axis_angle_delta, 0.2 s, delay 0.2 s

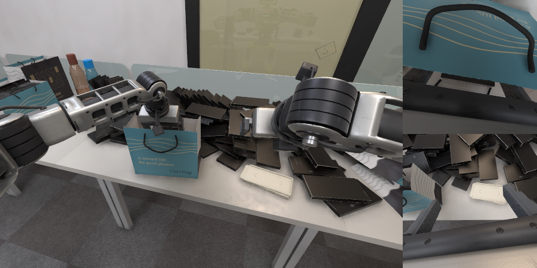R 508 -32 280, 74 12 -67, 16 -99 0, 110. L 611 282 145, 33 7 -94, -18 98 0, 100. Camera 125 23 525, 79 22 -58, 26 -96 0

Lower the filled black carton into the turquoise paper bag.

right position: 0.0 0.0 0.0; rotation: -0.87 -0.19 0.46 0.2; gripper: 11.0
left position: -0.1 0.0 0.4; gripper: 10.4
